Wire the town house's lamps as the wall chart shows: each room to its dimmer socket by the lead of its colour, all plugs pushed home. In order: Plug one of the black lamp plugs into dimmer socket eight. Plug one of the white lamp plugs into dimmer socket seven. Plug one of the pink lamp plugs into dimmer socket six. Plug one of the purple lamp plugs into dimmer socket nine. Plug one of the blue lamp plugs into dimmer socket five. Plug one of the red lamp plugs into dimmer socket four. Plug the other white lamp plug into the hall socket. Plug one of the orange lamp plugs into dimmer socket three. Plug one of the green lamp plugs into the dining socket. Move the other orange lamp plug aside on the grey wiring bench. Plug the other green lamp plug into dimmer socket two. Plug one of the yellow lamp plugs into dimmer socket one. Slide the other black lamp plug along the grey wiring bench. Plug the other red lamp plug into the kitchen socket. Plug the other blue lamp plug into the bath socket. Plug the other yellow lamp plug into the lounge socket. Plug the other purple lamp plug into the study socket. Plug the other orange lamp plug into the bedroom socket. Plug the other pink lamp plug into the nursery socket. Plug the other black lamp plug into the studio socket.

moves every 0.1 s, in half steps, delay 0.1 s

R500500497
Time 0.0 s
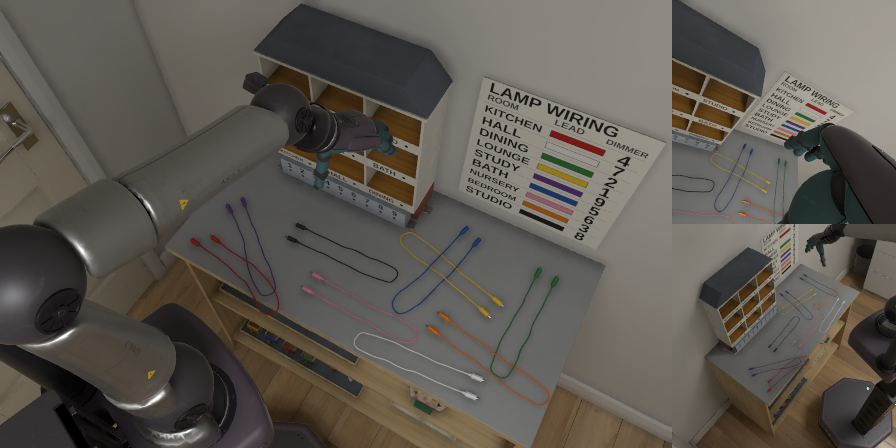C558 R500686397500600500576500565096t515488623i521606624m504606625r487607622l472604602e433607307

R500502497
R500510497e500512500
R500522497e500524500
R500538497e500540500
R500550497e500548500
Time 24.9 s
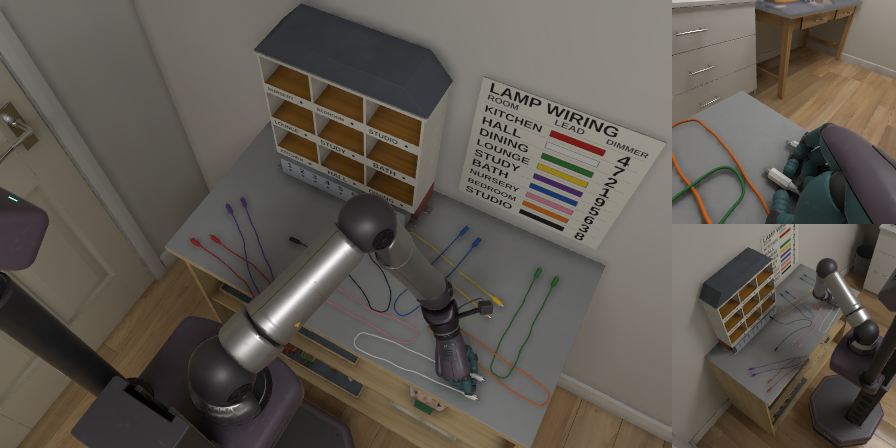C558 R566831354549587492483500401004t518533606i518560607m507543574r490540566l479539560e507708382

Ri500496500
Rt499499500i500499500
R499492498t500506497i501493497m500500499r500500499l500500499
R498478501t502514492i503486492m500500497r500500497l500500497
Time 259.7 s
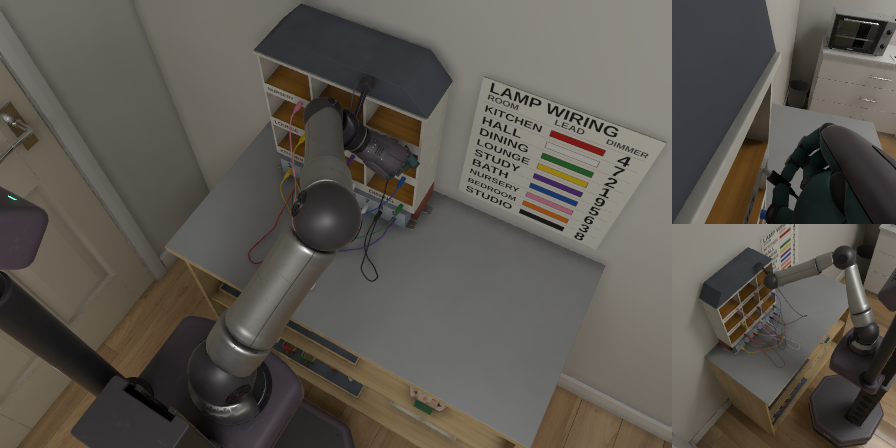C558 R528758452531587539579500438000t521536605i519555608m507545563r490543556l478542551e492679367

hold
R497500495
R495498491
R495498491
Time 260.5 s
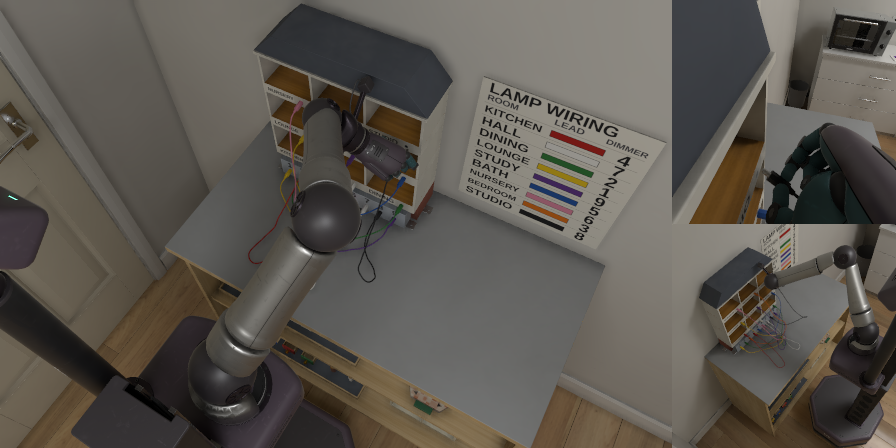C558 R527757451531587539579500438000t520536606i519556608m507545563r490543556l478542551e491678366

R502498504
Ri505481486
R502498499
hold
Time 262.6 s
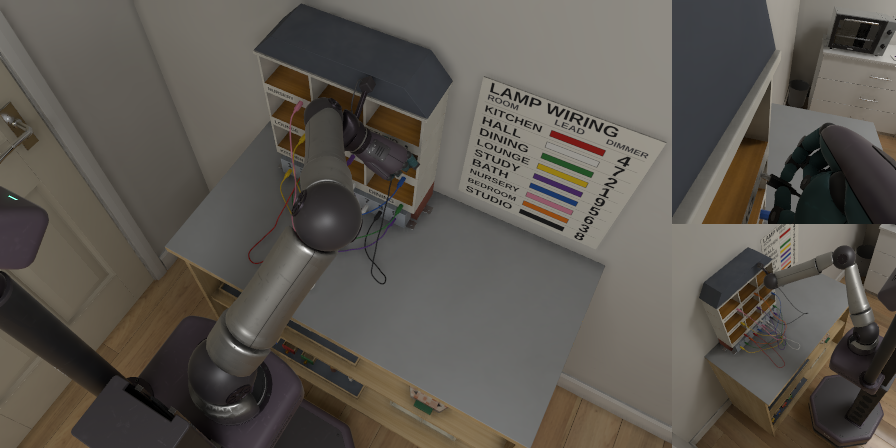C558 R528758452531587539579500438000t517535606i519556608m507545563r490544555l478542551e492679367

hold
hold
hold
hold
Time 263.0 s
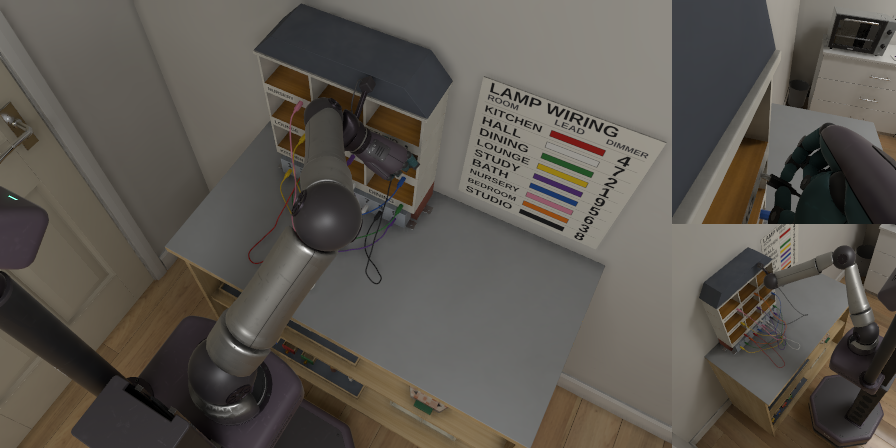C558 R528758452531587539579500438000t517535606i519556608m507545563r490544555l478542551e492679367

R497498490
R490498482
R486498475
R486498475
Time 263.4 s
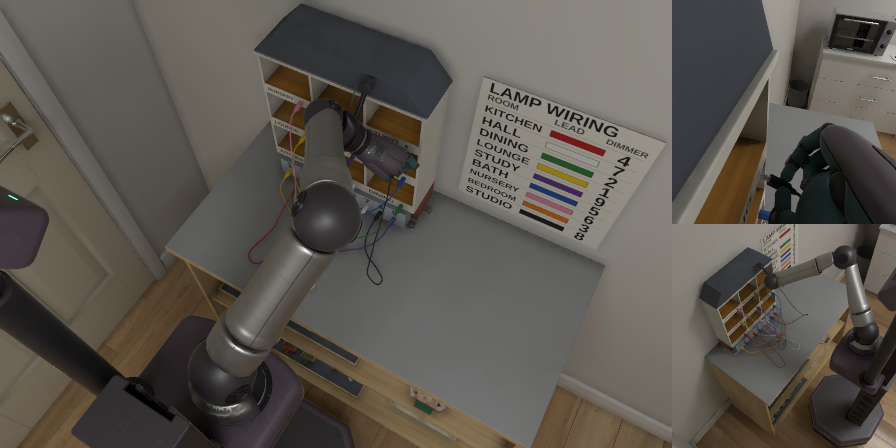C558 R528758451531587539579500438000t517535606i519556608m507545563r490544555l478542551e492678366

R490500482
hold
R497500495t501508497r499500501
hold
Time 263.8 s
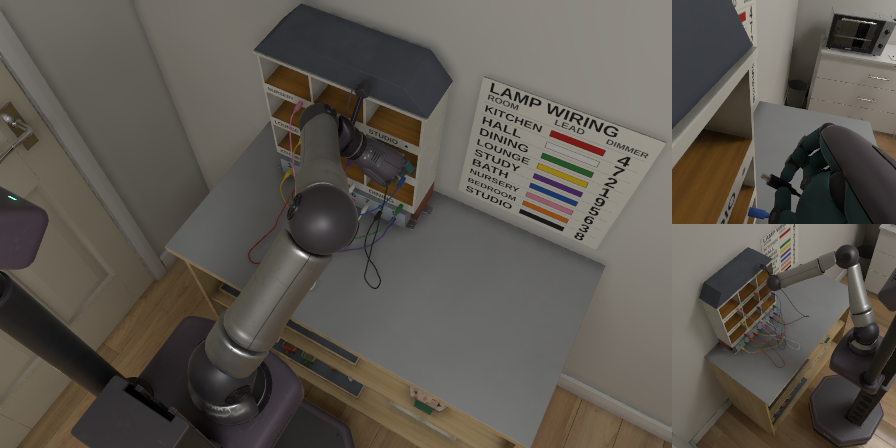C558 R526758448531587539579500438000t517535606i519556608m507545563r490544555l478542551e491677364

hold
R501498497
hold
hold
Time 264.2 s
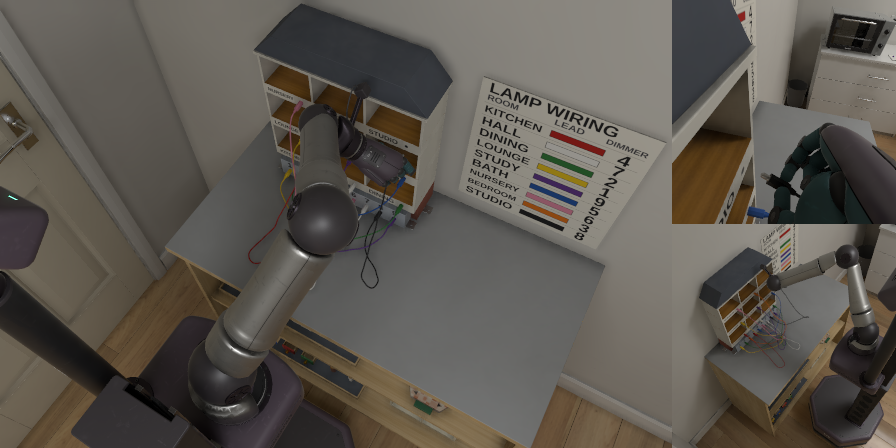C558 R526758448531587539579500438001t518534606i519555608m507545563r489544556l478542551e491676364

R501498497
R501498497
hold
hold
R505496504500490500500
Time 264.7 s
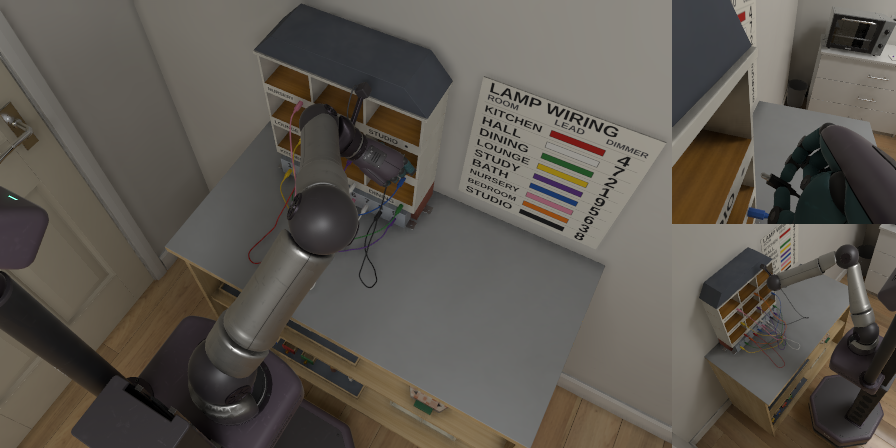C558 R526758448531587539579500438001t518534606i519555608m507545563r489544556l478542551e491676364

R508494510500480500500
R509492513500476500500
R510492515502478499500e512502484
R510494515502486499500
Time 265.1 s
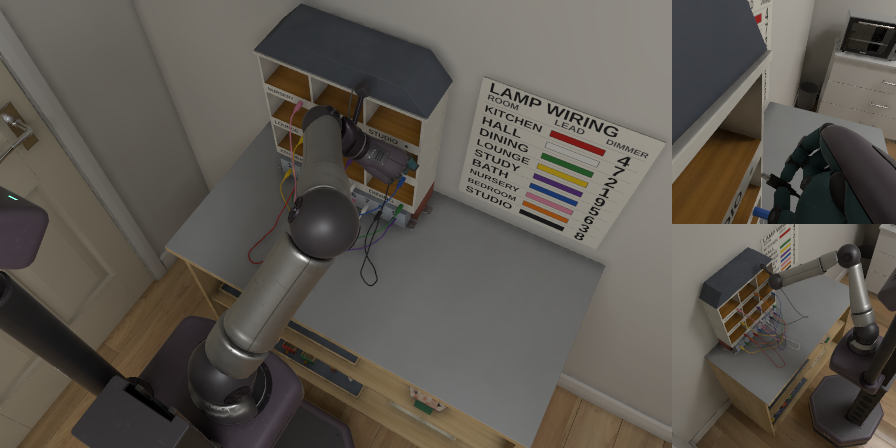C558 R527757450527587542584500446001t518534606i519555608m507545563r489544556l478542551e491676362

R509496513
R507498508
hold
hold
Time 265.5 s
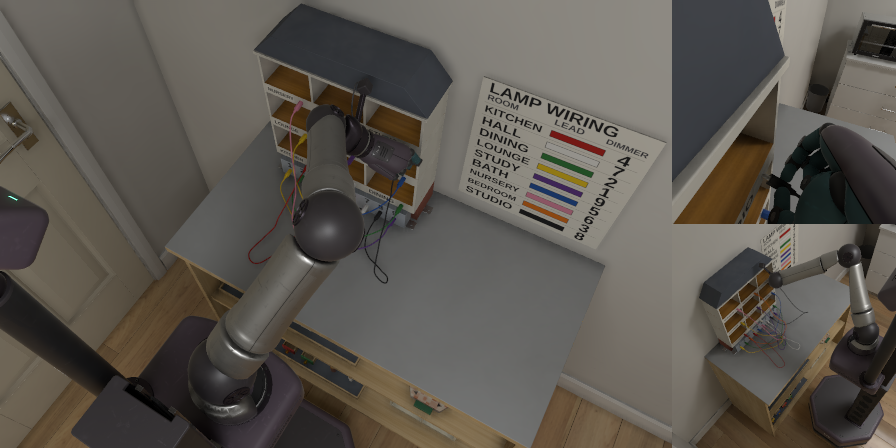C558 R528757452525586543587500450001t518534606i519555608m507545563r489544556l478542551e493677361

Rt501511495i503489492
Rt501513494i503487490
Rt502515493i504485489
Rt502517491i504484487
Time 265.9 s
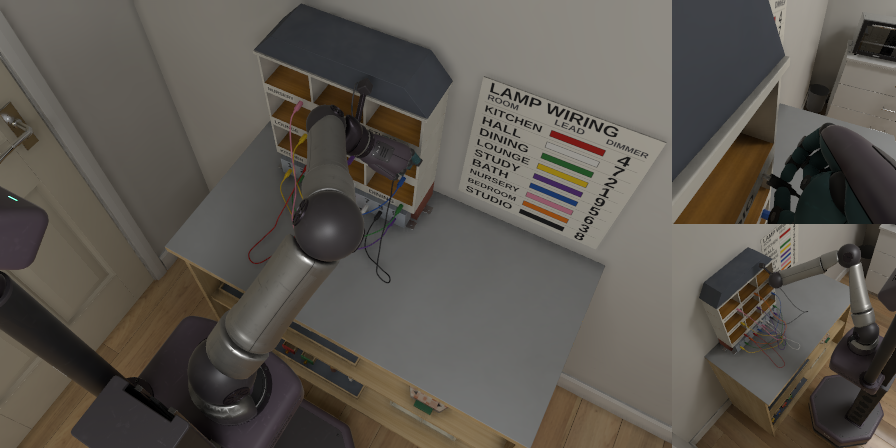C558 R528757452525586544587500450001t517534606i519555608m507545563r489544556l478542551e493677361

Rt502519490i504482486
Rt502519489i504482485
hold
hold
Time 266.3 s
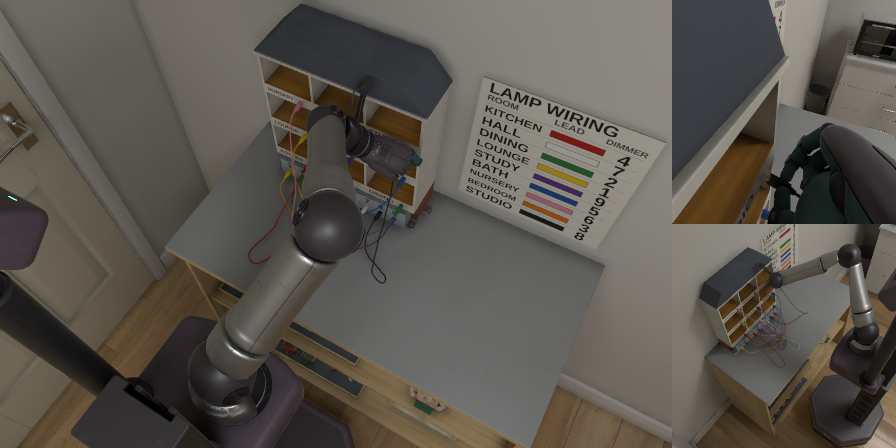C558 R528757452525586544587500450000t518535606i519555608m507545563r489544556l478542551e493677361

hold
hold
hold
hold
R502488499
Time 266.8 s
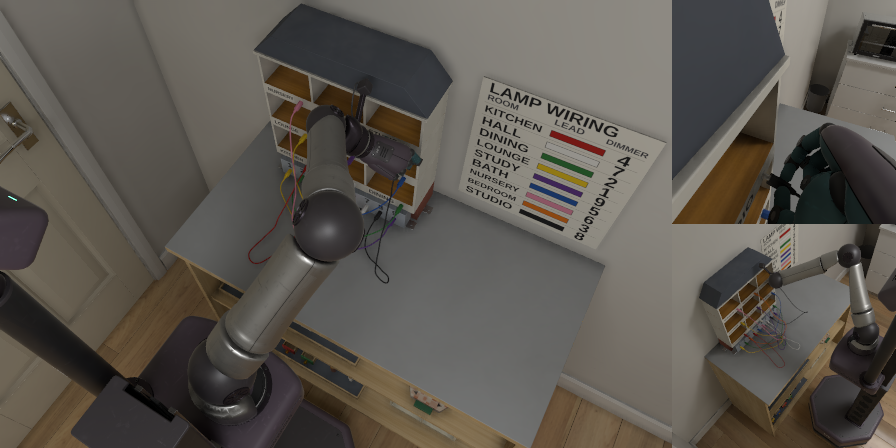C558 R528757452525586544587500450000t518535606i519555608m507545563r489544556l478542551e493677362

R499478498
hold
R502484499
R504490503
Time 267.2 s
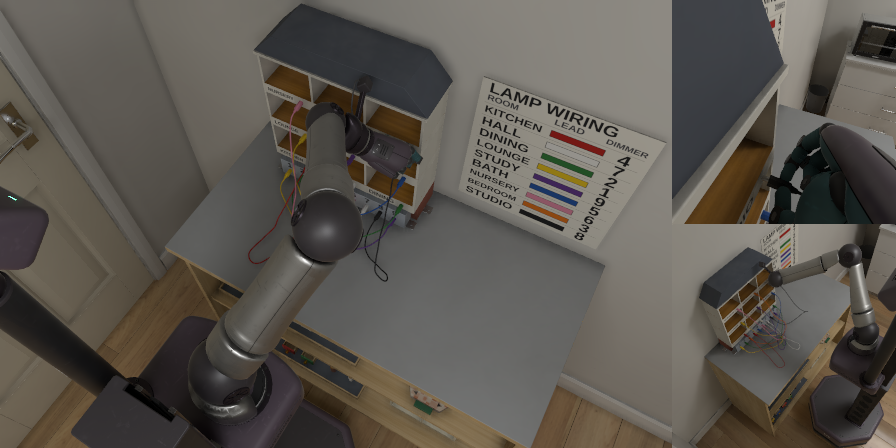C558 R528755452525587543587500450000t517535607i519556608m507545563r489544556l478542551e492676361

R506490506
R505492509
R507494512
R508494514
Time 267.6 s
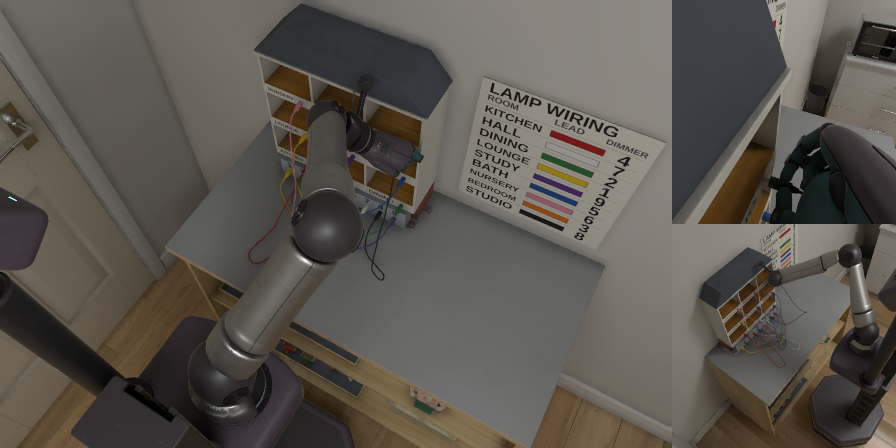C558 R529755453525587543587500450000t515535606i519556608m507545563r489544556l478542551e492677362

R509494513
R509494511
Rt507519490i504481485
hold
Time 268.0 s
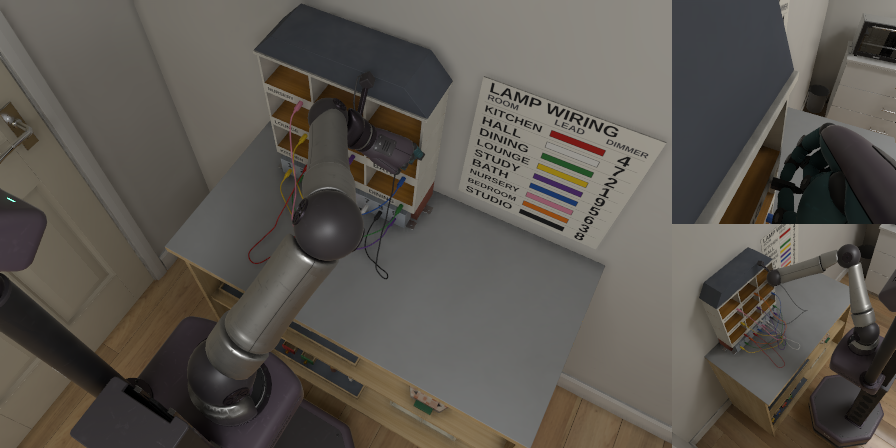C558 R529754454525587543587500450000t514535606i519556608m507545563r489544556l478542551e493678362

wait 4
R503496501t505515492i503485489
R502496499t502505498i501494497
R501496497t500499500i500501500
R500494496t500497500i500503500
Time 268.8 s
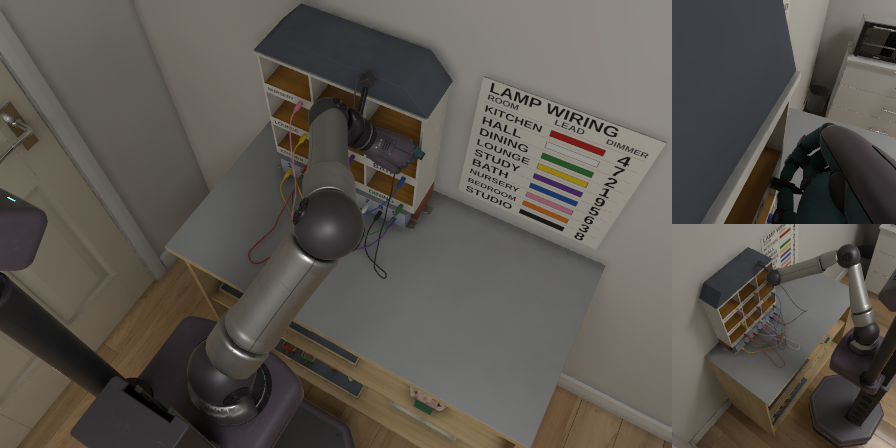C558 R529754454525586544587500450000t514535606i519556609m507545563r489544556l478542551e493677362

R492478486t500495501i500505500
R485460472t500483501i498518499m500499505r500498503l501498503
R469442448i498517499m500499506r500499503l501497504
R456440428t502491499i498512499m500500506r500499505l500499503
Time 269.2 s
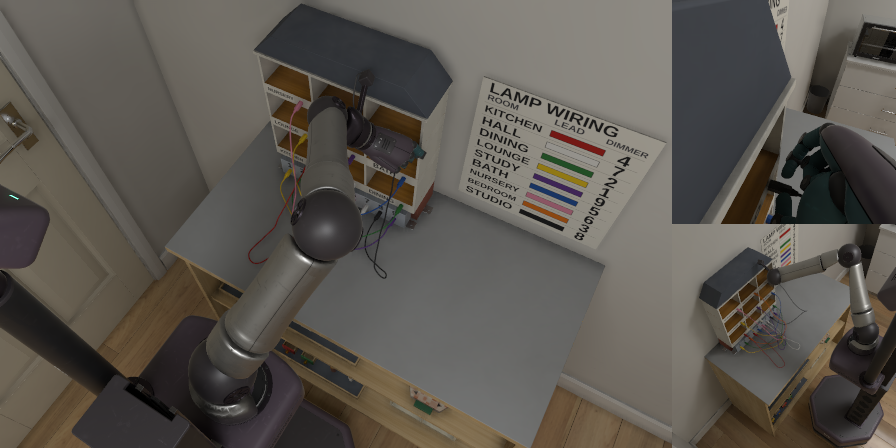C558 R529752453525586544587500450012t514527607i518564609m507544564r489543557l478542552e491675360

R430452415m500500506r500499503l501498503
R403468416m500500505r501497504l501498503
R374482451r501498504l501499503
R353486494m500500502
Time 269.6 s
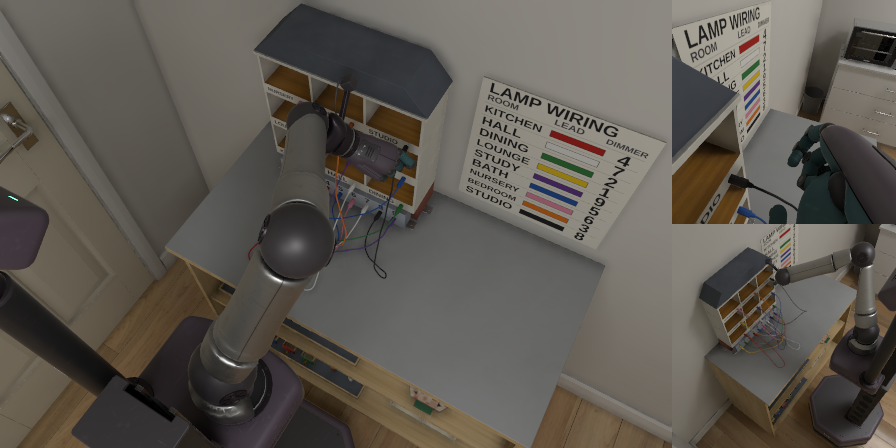C558 R519743441525586544587500450026t516518606i516576608m507544572r490541562l479538556e481666349

R340488529499502503500r500500502e481504549
R333488544l500500501
R332488547l500500501
R334488546498502501500
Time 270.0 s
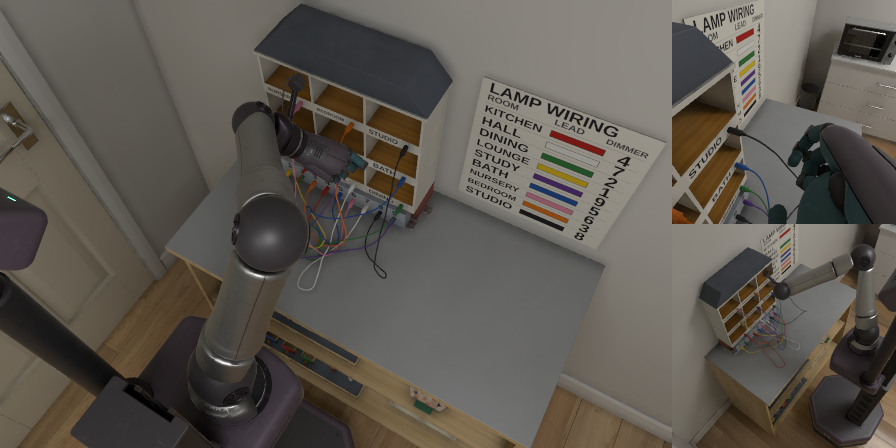C558 R490741443525586544586500449026t516518606i516576608m507544574r490540565l479539559e474665356

R337488544r500501501
R349488540
R378490531
R411492522
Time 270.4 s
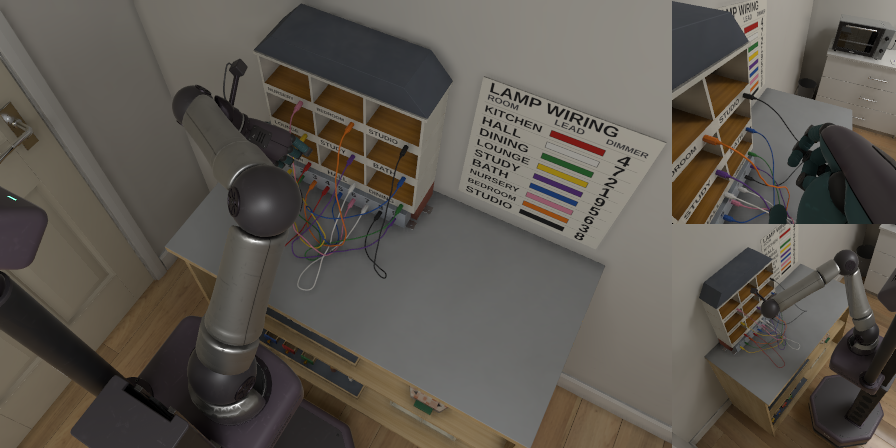C558 R466739450526587543586500449026t516518606i516576608m507544574r490540566l479539559e470668369

R451496511
R479498503
hold
hold
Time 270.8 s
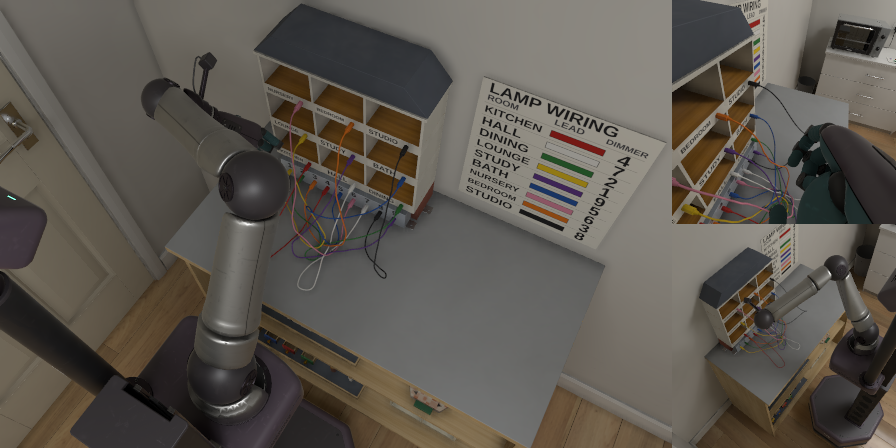C558 R455738454526587543586500449026t516518606i516576608m507544574r490541566l479539559e467671376

hold
hold
hold
hold
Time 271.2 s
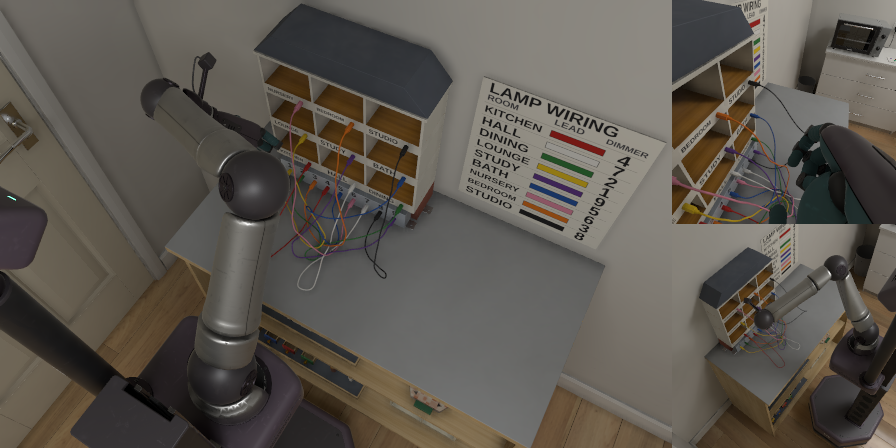C558 R454738454525587543586500449026t516518606i516576608m507544574r490541566l479539559e467671376

hold
hold
hold
hold
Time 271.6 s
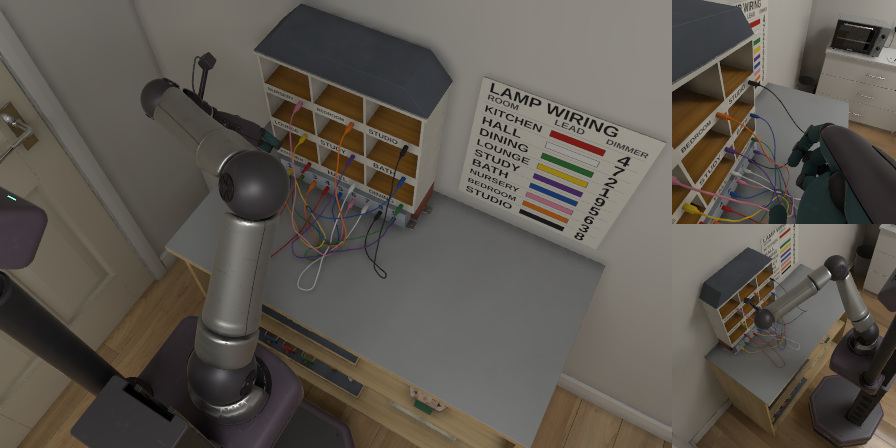C558 R455738454525587543586500449026t516518606i516576608m507544574r490541566l479539559e467671376

done
